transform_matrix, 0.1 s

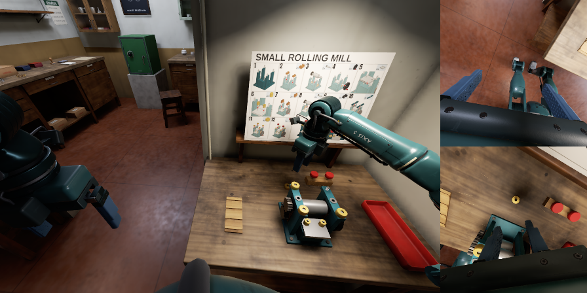R 489 -340 157, -1 0 -100, 46 -89 0, 42. L 290 221 270, -1 0 -100, 0 -100 0, 110. Base. Camera 115 -10 559, 78 -9 -61, -12 -99 0
right matrix: 0.890 0.457 -0.007 0.489 0.457 -0.890 -0.001 -0.340 -0.007 -0.003 -1.000 0.157; gripper: 0.042
left matrix: 1.000 0.000 -0.005 0.290 0.000 -1.000 -0.003 0.221 -0.005 0.003 -1.000 0.270; gripper: 0.110
base: 0.000 0.000 0.000

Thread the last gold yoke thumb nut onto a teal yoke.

right matrix: 0.628 0.778 -0.002 0.502 0.778 -0.628 0.005 -0.338 0.003 -0.005 -1.000 0.122
left matrix: 1.000 0.000 -0.006 0.290 0.000 -1.000 -0.004 0.221 -0.006 0.004 -1.000 0.270
